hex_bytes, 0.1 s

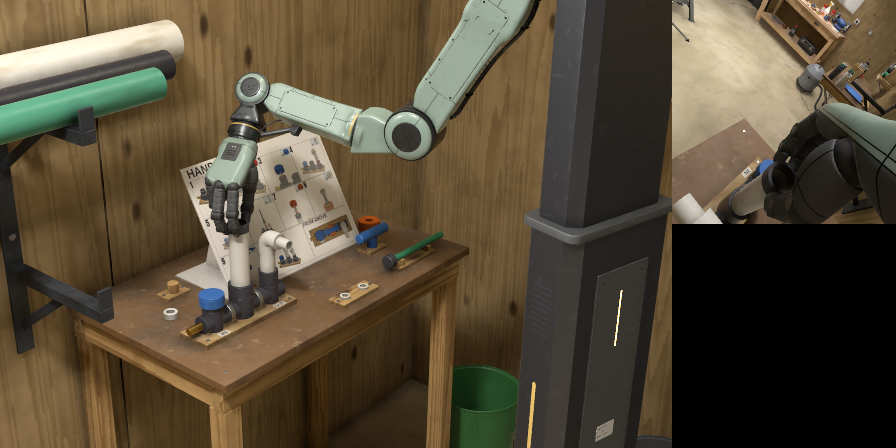R -196 805 1868, 0 100 0, -42 0 -91, 35, tips 20 29 149, 31 83 150, 8 83 150, -14 51 68. Base. Camera 1801, 0 40 92, 100 0 0

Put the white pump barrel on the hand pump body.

8008008007FC8018A5D32800800800800800800800800800800800800800800800
